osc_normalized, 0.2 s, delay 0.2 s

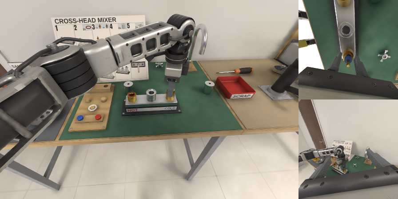R 335 -317 389, 79 62 -7, 62 -78 11, 110. L 498 -90 88, 0 0 -100, 97 -25 0, 38. Base. Head -1 44. Camera 122 -1 399, 72 -1 -69, -2 -100 0

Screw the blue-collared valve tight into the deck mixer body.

[0.000, 0.000, 0.000, 0.000, 0.000, 0.000, -1.00, -0.002, 0.000, 0.000, 0.000, 0.001, -0.054, 0.63, 0.000, 0.000, 0.000, 0.000, 0.000]
